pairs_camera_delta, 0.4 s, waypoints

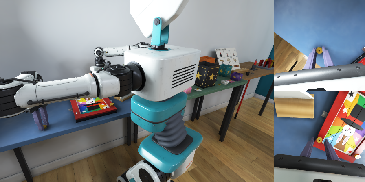R -257 -24 1082, -3 91 42, -70 28 -66, 41. L -475 178 752, -3 91 42, 20 -40 89, 24. Base. Camera 1323, 3 -91 -42

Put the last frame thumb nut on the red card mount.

R: position x=+0 y=+0 z=+0 | L: position x=+1 y=-19 z=-8 grip=-6 | base forward=+0 left=+0 turn_left=+0.0
